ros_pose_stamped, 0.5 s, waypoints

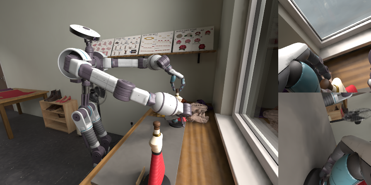R 763 -92 853, 22 63 -74, -94 34 1, 0, tips 20 48 152, 26 64 155, 9 55 85. L 799 -64 1137, 0 0 -100, -100 -1 0, 22, tips 22 -34 154, 34 -76 155, 9 -76 155. Base. Camera 639 -1113 1378, -14 96 -25, 99 14 -4
right_pose: {position: {x: 0.7630, y: -0.0923, z: 0.8534}, orientation: {x: -0.532, y: 0.766, z: 0.211, w: 0.292}}
right_gripper: {position: 0.0000}
right_thumb: {thumb_x: 0.0199, thumb_y: 0.0484, thumb_z: 0.1519}
right_index: {index_x: 0.0263, index_y: 0.0643, index_z: 0.1549}
right_middle: {middle_x: 0.0089, middle_y: 0.0547, middle_z: 0.0849}
left_pose: {position: {x: 0.7994, y: -0.0637, z: 1.1368}, orientation: {x: 0.710, y: -0.704, z: 0.002, w: 0.001}}
left_gripper: {position: 0.0215}
left_thumb: {thumb_x: 0.0217, thumb_y: -0.0344, thumb_z: 0.1535}
left_index: {index_x: 0.0341, index_y: -0.0764, index_z: 0.1554}
left_middle: {middle_x: 0.0088, middle_y: -0.0763, middle_z: 0.1555}
base: {forward: 0.0000, left: 0.0000, turn_left: 0.000}

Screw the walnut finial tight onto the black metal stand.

right_pose: {position: {x: 0.7631, y: -0.0917, z: 0.8428}, orientation: {x: -0.534, y: 0.767, z: 0.207, w: 0.290}}
right_thumb: {thumb_x: 0.0209, thumb_y: 0.0512, thumb_z: 0.1511}
right_index: {index_x: 0.0272, index_y: 0.0645, index_z: 0.1545}
right_middle: {middle_x: 0.0089, middle_y: 0.0547, middle_z: 0.0844}
left_pose: {position: {x: 0.8013, y: -0.0638, z: 1.1339}, orientation: {x: 0.627, y: -0.779, z: -0.003, w: 0.002}}
left_gripper: {position: 0.0020}
left_thumb: {thumb_x: 0.0249, thumb_y: -0.0680, thumb_z: 0.1412}
left_index: {index_x: 0.0310, index_y: -0.0590, index_z: 0.1486}
left_middle: {middle_x: 0.0078, middle_y: -0.0622, middle_z: 0.1478}
base: {forward: 0.0000, left: 0.0002, turn_left: 0.000}
